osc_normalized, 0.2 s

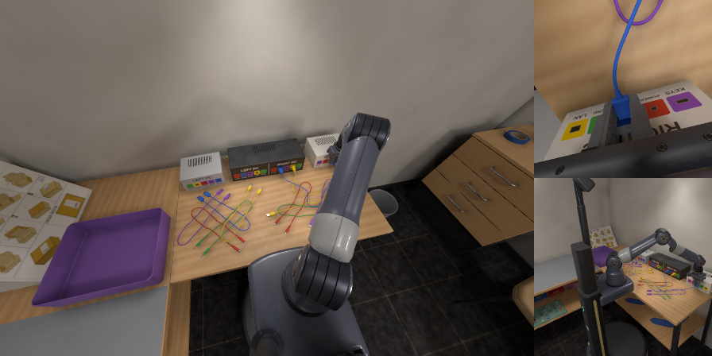R 586 -348 52, 15 1 -99, -2 100 0, 19. Base. Head -12 53. Camera 13 137 770, 59 -12 -80, -20 -98 0

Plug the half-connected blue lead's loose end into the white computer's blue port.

[0.004, 0.001, -0.004, -0.002, -0.009, -0.001, 1.00, 0.003, 0.000, 0.002, 0.000, 0.000]
